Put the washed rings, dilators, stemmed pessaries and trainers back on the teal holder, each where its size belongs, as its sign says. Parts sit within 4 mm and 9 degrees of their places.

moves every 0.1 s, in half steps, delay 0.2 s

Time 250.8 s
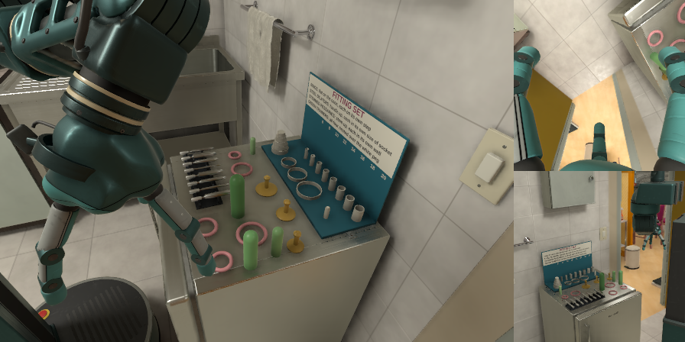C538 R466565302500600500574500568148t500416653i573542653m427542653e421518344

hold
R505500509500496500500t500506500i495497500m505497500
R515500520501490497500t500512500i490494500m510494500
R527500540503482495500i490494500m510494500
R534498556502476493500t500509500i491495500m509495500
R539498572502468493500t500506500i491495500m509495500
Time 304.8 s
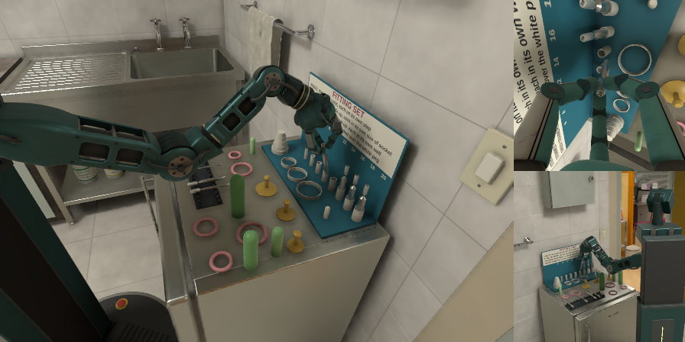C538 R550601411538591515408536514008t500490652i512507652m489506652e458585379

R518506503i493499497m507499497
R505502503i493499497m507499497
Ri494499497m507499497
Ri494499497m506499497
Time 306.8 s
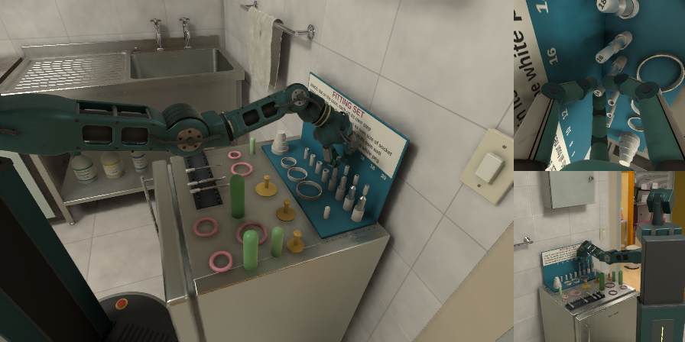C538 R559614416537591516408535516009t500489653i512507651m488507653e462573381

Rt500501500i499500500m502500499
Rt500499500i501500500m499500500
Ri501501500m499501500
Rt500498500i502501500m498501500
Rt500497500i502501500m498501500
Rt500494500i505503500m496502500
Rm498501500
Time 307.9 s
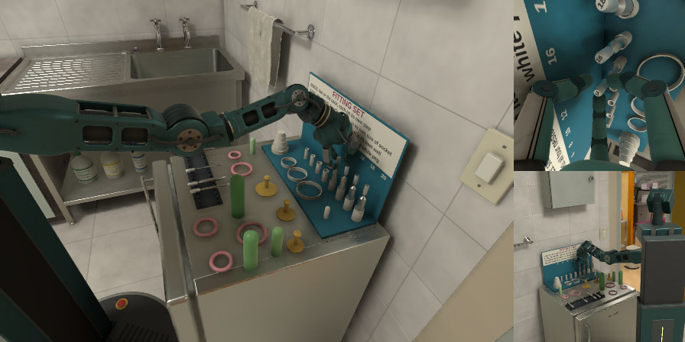C538 R559615416537591516408535516021t500481653i517510652m484509653e462573381

R493468498
R479462498499498498500
R462464499499496496500
R439478500498496492500
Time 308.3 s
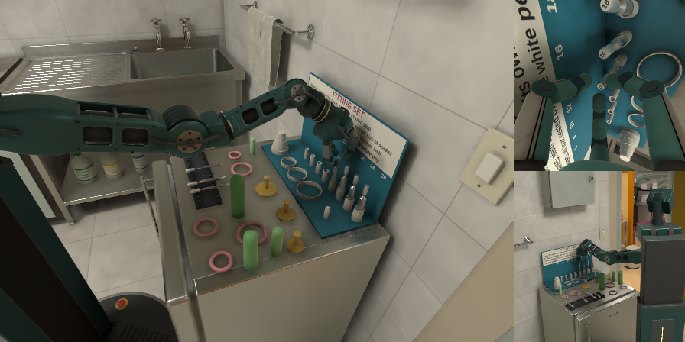C538 R557609416538591516408535516021t500481653i516509652m484509653e461576381

R418492501496494489500
R402504502496492487500
R394508502496492487500
R389512501496492487500
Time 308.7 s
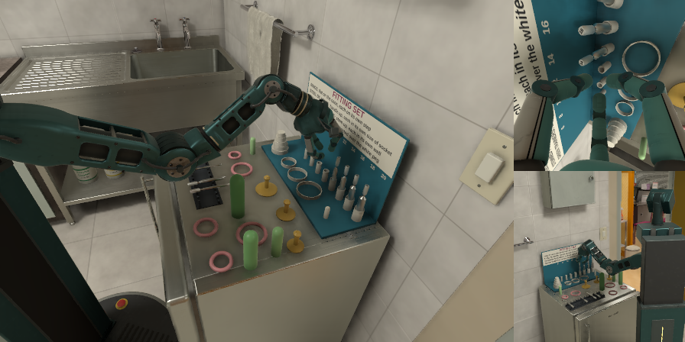C538 R542606416544588516410543511021t500481653i516509652m484509653e450595380

R389516501496490487500
R391520501495490485500
R391522501495490485500
R391522499496492487500
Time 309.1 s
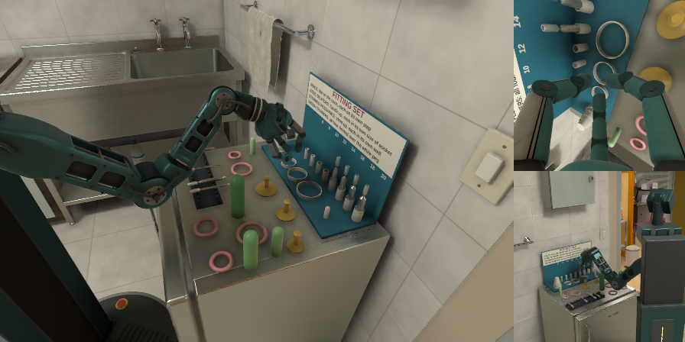C538 R519609416553583517415553504021t500481653i516509652m484509653e433613377

R391522499496492487500
R392524498495490485500
R392528498495490485500
R392530498498490486500
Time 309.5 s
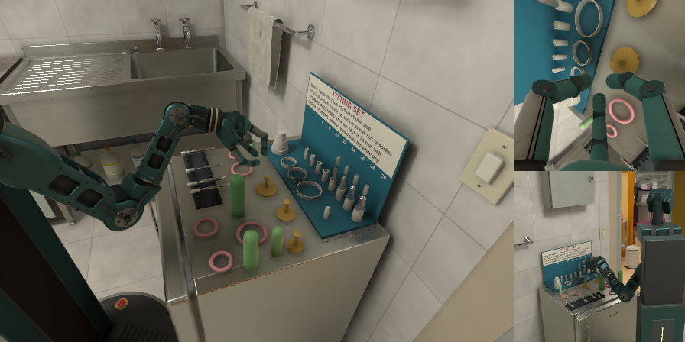C538 R496613415561578518422562497021t500481653i516509652m484509653e413625370

R392530498498490486500
R394532496495490485500
R396534495495490485500
R396540495497490484500
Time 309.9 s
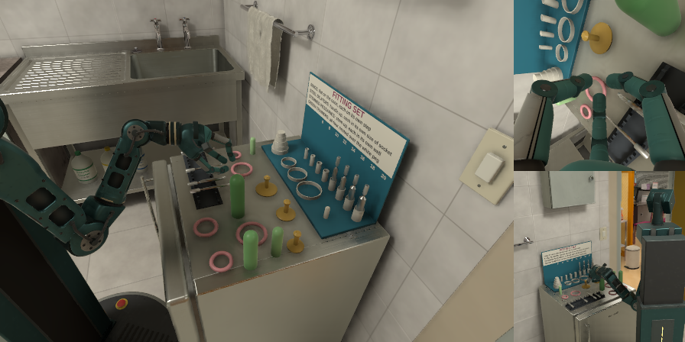C538 R473619415567571521429570490021t500481653i516509652m484509653e395631356

R398542494497490484500
R408542495498490486500
R423542495496492489500
R449540499497492490500
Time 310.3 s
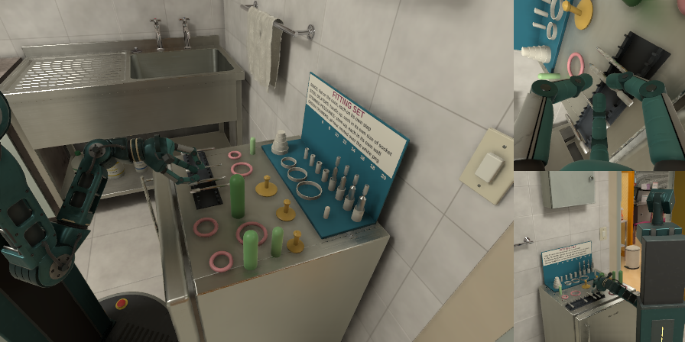C538 R453627413574563524439578484021t500481653i516509652m484509653e387632337

R471536503498494492500
R488524502499496496500
hold
R501502502500500500500
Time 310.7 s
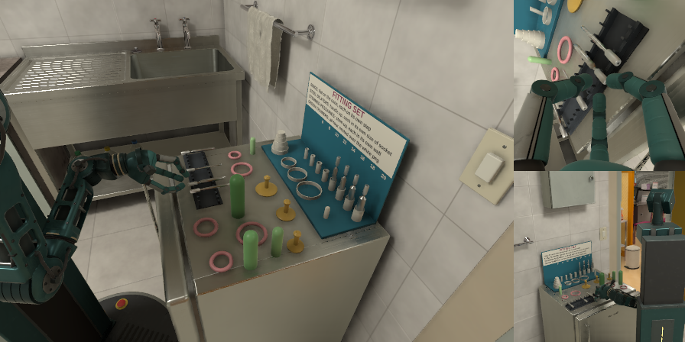C538 R445634413576559527444581480021t500481653i516509652m484509653e388631330

R501500502
hold
R500500500
R511508503
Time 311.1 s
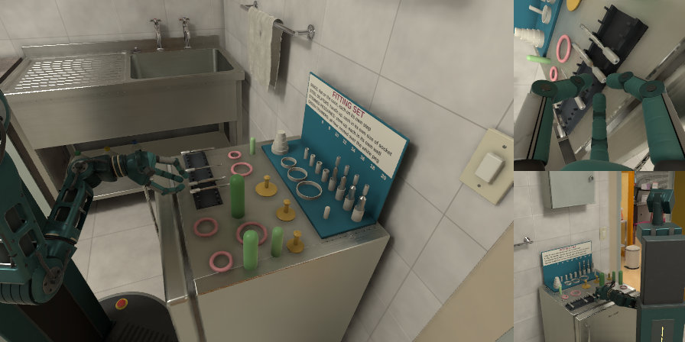C538 R445634413576559527444581481021t500481653i516509652m484509653e388631330

R523516505500498500500
R530520507
R528522508500496500500
R519514507
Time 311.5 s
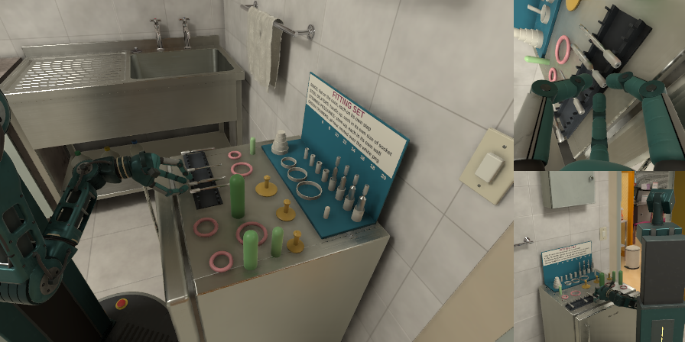C538 R450637414576559527445581480021t500481653i516509652m484509653e387631331

hold
R500500500500500500500
R500500500
Rt500503500i498499500m502499500
Rt500506500i496498500m505497500
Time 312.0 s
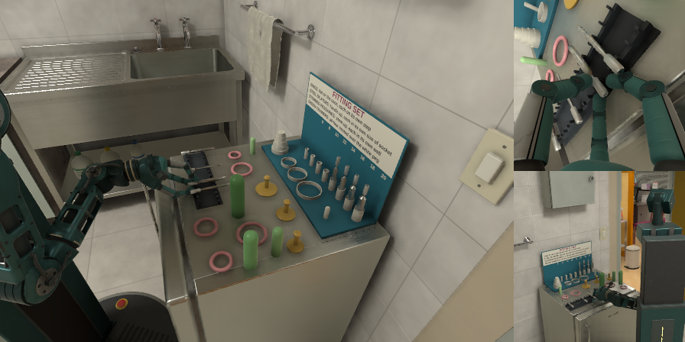C538 R451638415576559528445581479021t500482653i516509652m484509653e386631331

hold
Rt500506500i496498500m505497500
Rt500500499i496497500m505497499
Ri496497500m501499499
Rt500505498i497498498m504498498
